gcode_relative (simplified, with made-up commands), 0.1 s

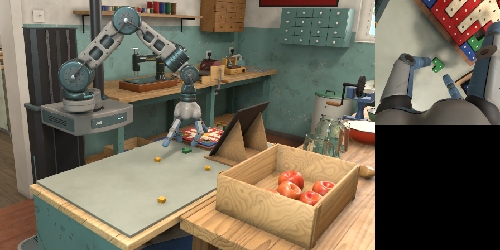R 471 176 56, 0 0 -100, 100 2 0, 46, tips 0 -33 157, 124 0 138, 0 33 157, -124 0 138. Base. Camera 1312 -853 507, -61 74 -28, 77 64 3

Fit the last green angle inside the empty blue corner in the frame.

G91 G1 X-0.2 Y0.2 Z-6.6 A0.0 B0.0 C-0.3 S46.4
